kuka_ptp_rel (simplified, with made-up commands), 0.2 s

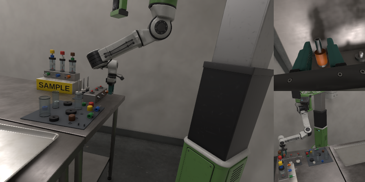R joints -59 59 97 91 -59 -85 -85, 772 37 38, 0 0 -100, -76 65 0, 34. Torso joints 558. Base. Camera -314 545 373, 79 -56 -24, -55 -83 12

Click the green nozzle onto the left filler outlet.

PTP_REL {A1 -0.01, A2 0.06, A3 -0.06, A4 0.03, A5 -0.06, A6 -0.06, A7 0.01}
GRIP(35.7)
